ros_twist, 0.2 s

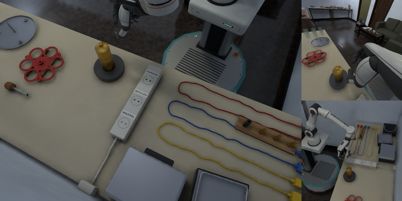R 586 -207 248, 34 -32 -88, -69 -72 0, 12, tips 24 43 155, 25 91 156, 9 62 105, -14 57 94, -30 55 84. Camera 986 249 859, -33 -27 -90, -56 83 -4

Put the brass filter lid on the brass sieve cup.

finished: true
